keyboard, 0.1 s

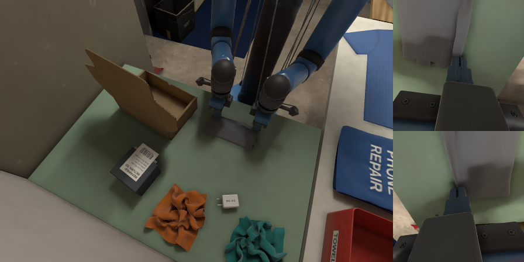R 70 676 441, -1 100 -4, -41 -5 -91, 2. L 221 676 375, -2 100 -4, 41 4 91, 1. Base. Camera 702, -2 88 47, 100 2 0

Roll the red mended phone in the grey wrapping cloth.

R> d1 w2 z31 L> d1 w2 z35
